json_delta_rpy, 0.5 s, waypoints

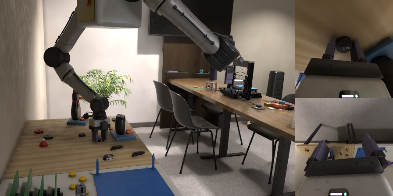R 536 -103 1136, 0 0 -100, 0 -100 0, 94. L 22 169 814, 0 0 -100, 96 29 0, 43. Base. Camera -377 -1110 1323, 45 87 -22, 89 -45 4

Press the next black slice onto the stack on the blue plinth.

{"right": {"position": {"x": 0.0, "y": -0.1, "z": 0.0}}, "left": {"position": {"x": 2.9, "y": -0.2, "z": 32.0}, "rotation": {"roll": 0.0, "pitch": 0.0, "yaw": -2.3}, "grip": 0.34}, "base": {"forward": 0.0, "left": -0.1, "turn_left": 0.0}}
